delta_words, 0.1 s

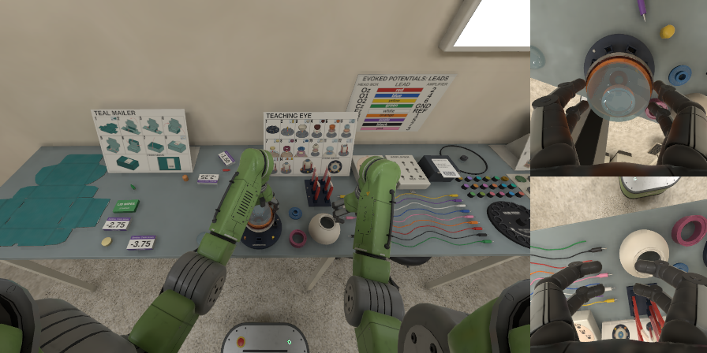R 297 663 357, 0 100 1, -99 0 12, 40, tips 18 -28 131, 18 28 131, -18 28 131, -18 -28 131. L -25 662 387, 0 100 -1, 92 1 39, 97, tips 18 57 147, 18 -56 147, -18 -56 147, -18 56 147. Base. Head 0 50. Camera 788, 0 77 64, 100 0 0

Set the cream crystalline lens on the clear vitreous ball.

R right 0 open 1t500500500i500500500m500500500r500500500 L right 1 up 8 open 1t500500500i500499500m500500500r500501500 B500500500 E499500
